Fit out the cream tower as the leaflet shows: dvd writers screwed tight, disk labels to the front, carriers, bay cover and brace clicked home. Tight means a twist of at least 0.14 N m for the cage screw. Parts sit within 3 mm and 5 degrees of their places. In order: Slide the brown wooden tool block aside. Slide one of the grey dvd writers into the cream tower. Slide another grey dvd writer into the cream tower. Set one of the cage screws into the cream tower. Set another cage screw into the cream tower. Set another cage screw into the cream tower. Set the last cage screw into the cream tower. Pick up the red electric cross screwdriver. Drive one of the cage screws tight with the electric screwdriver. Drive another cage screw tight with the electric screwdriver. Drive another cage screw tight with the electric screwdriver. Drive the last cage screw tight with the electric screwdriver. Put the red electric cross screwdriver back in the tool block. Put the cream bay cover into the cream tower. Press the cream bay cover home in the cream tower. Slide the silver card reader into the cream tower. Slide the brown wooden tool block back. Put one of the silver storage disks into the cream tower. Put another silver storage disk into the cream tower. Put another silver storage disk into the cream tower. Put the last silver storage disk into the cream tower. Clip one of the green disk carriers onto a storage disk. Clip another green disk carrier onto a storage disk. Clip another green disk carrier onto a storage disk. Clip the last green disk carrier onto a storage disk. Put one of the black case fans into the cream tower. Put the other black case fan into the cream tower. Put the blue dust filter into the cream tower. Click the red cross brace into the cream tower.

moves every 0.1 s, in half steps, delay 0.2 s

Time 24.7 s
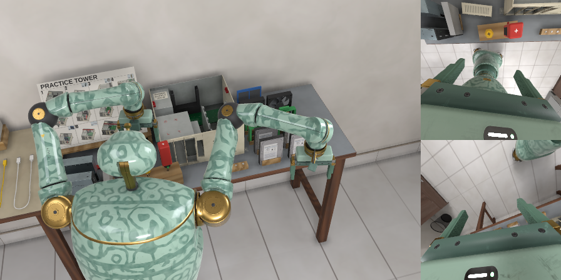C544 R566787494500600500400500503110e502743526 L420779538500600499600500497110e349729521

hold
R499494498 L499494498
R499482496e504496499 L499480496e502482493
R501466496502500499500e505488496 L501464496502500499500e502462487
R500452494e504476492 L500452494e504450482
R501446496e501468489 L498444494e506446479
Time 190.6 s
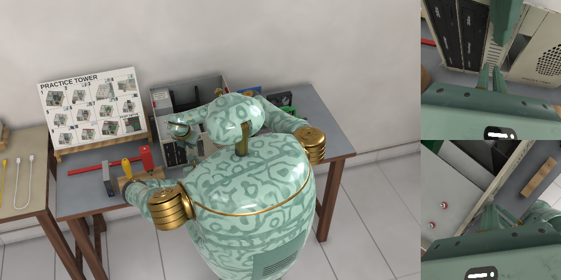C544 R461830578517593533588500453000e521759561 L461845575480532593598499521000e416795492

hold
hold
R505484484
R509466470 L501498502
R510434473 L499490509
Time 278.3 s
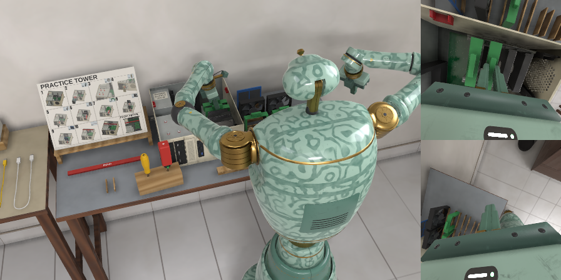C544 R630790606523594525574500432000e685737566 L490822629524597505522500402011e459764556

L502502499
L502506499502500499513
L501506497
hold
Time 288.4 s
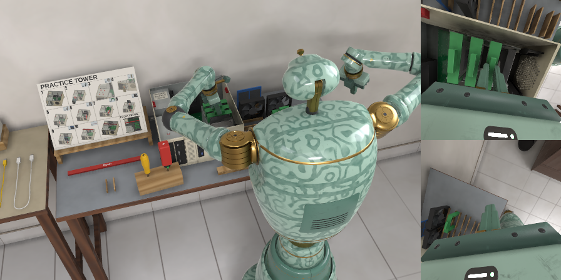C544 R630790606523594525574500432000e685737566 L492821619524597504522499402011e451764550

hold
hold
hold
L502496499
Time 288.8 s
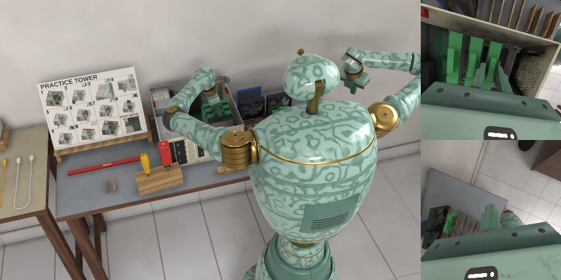C544 R630790606523594525574500432000e685737566 L492822619524597505522499402024e451764550

L501468497
L497438491
L481434462
L465444432
L454456412500500500500
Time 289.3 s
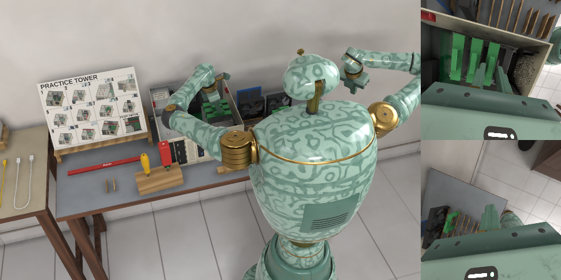C544 R630790606523594525574500432000e685737566 L492815619524597505522499402024e450761549

L451466404
L451470403
L451470403
L451470403
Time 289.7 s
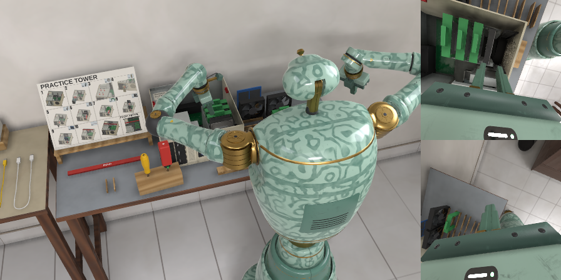C544 R630790606523594525574500432000e685737566 L484806604524597506522500402024e437756534

L451470403
L450470401
L450470401
L451470403
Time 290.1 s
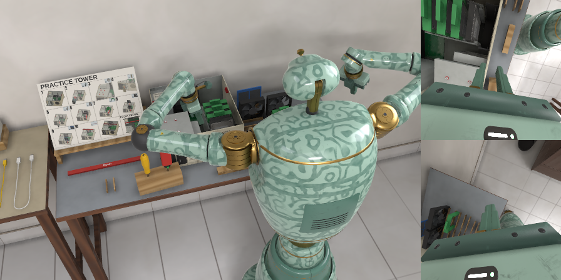C544 R630790606523594525574500432000e685737566 L472798581524597506522500403024e429752512

L454472406
L461476420
L470482441
L483492468
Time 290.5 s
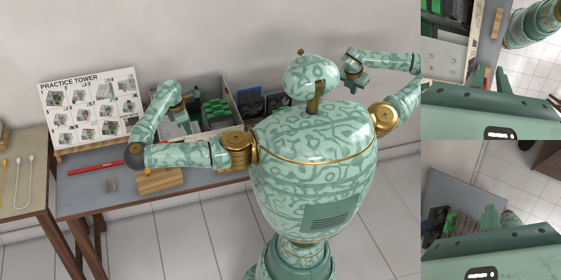C544 R630790606523594525574500432000e685737566 L462793563524597506522500402024e427749489

hold
L499500498
hold
hold
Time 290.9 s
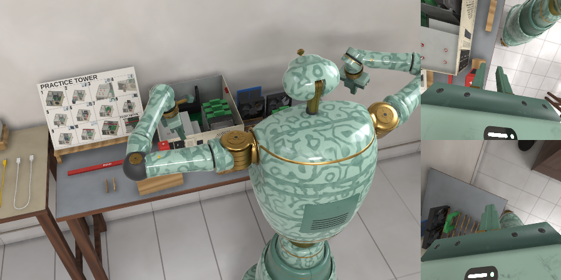C544 R630790606523594525574500432000e685737566 L457790553524597505522500402024e428749480

B503503500
B508508499
B513513499
B517518499
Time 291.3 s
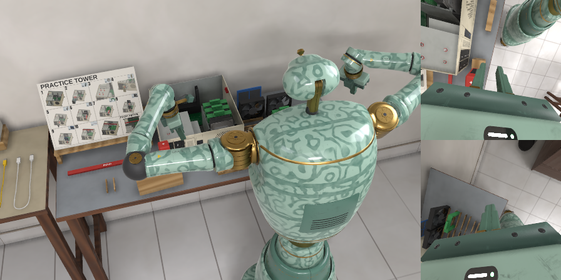C544 R629790606523594525574501432000e684737566 L456789553524597505522500402024e427749481

B521523499
B525527499
B528530499
B529531499
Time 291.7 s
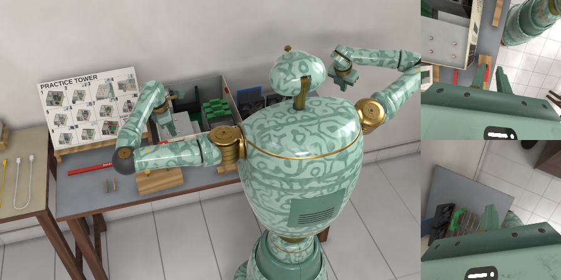C544 R619790612523594525574500432000e676737571 L446789560524597505522499402024e418749486

B529531499
B528530499
B526529499
B524526499
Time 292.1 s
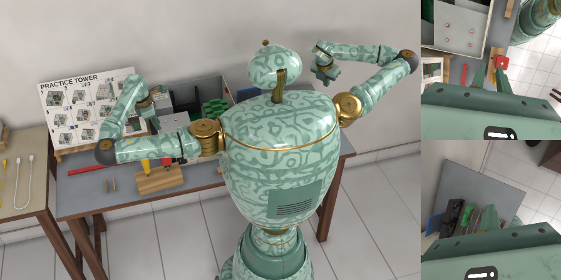C544 R603790622523594525573500432000e660737580 L430790570524597505521499402024e403749496

B521522499
B516517499
B511512500
B506506500
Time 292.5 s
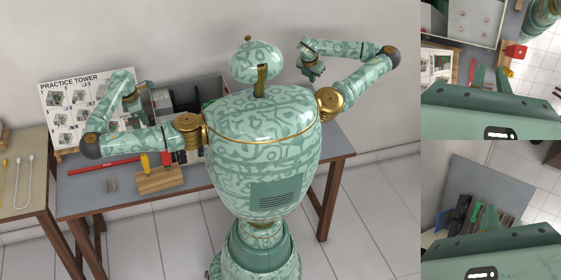C544 R591790629523594525573500432000e647737588 L418790578524597504521499402024e389749505

hold
hold
hold
hold
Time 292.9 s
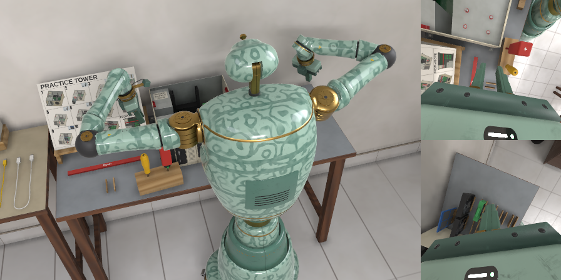C544 R589790631523594525573500432000e644737590 L415790579524597504521499402024e385749507

R498502501498502501534
R491520503494510506500
R480538504487518513500
R475548506484522516500
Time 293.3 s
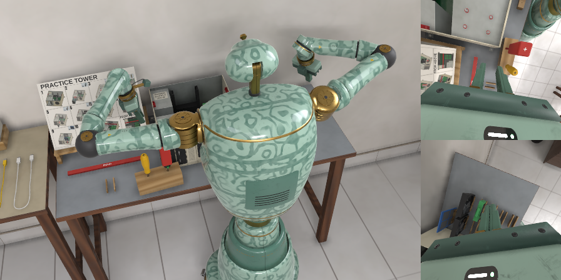C544 R588790631523595524572500431015e644737590 L415790579524597504521499402024e385749507

R473548509485522518500
R473550509485524520500
R472548509488524521500
R472548509488524521500
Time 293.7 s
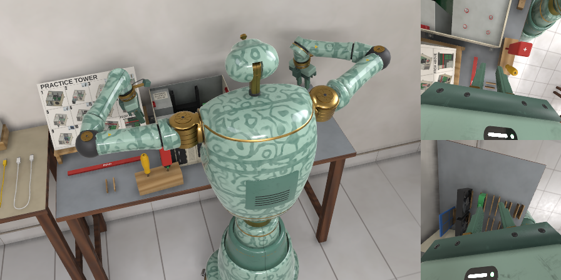C544 R583801632514599510560499420034e641741595 L415790579524597504521499402024e386749507

R472548509488524521500
R472548509490524522500
R472548509491524524500
R470548512493524523500
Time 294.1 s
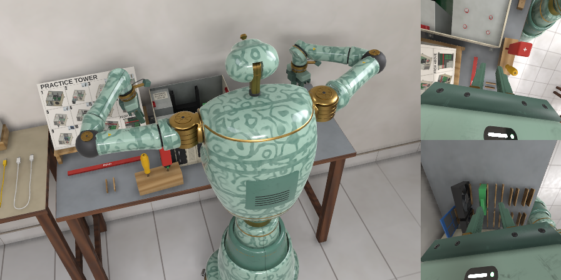C544 R577812634500600499544499410034e639748598 L415790579524597504521499402024e386749507

R470546512493522523500
R472544511495522523500
R477538512496520520500
R487522506497512511500
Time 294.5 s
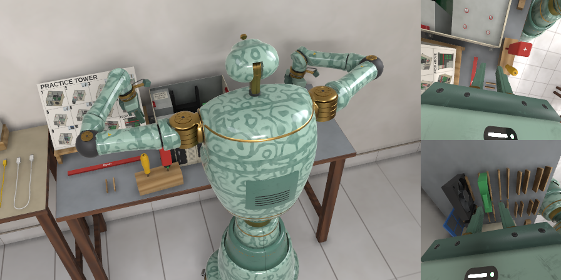C544 R570823637482598494528499404034e638755598 L415790579524597504521499402024e386749507

hold
hold
hold
hold
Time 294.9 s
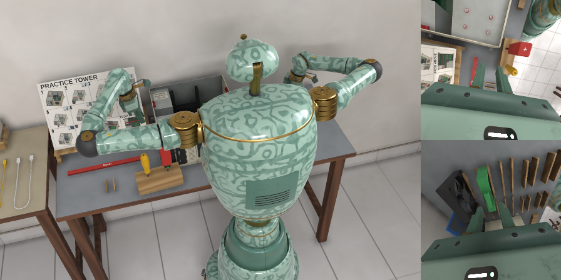C544 R568827638475597494520499402034e638758598 L415790579524597504521499402024e386749507

hold
R500500500
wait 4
R499498498
R500496494
hold
hold
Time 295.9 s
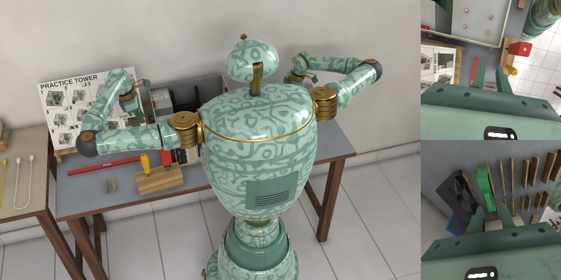C544 R568827638475597494521500402034e638758598 L415790579524597504521499402024e386749507

hold
R497522503501498502500
R494544506499496503500
R494550506e487514511
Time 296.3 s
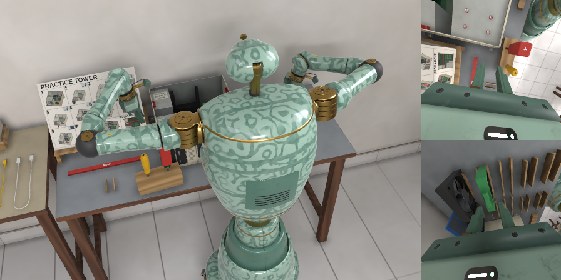C544 R568827638475597495521500402034e638758598 L415790579524597504521499402024e386749507

R494542502
R497524499503500501500
hold
hold
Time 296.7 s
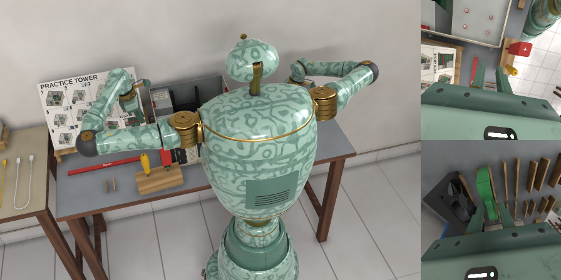C544 R567837638474596493523499403034e636761600 L415790579524597504521499402024e386748507

R500498500500500500466
hold
hold
hold
